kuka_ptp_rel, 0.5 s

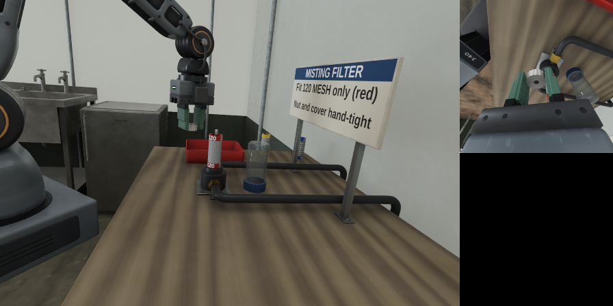R joints 23 7 114 0 59 -90, 409 -150 152, 0 1 -100, 92 -39 -1, 31. Torso joints 467. Base. Camera -89 -548 264, 84 47 -28, 51 -86 8

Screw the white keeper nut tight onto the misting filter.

PTP_REL {A1 7.33, A2 2.18, A3 -7.57, A4 0.17, A5 5.26, A6 -60.29}
GRIP(21.4)
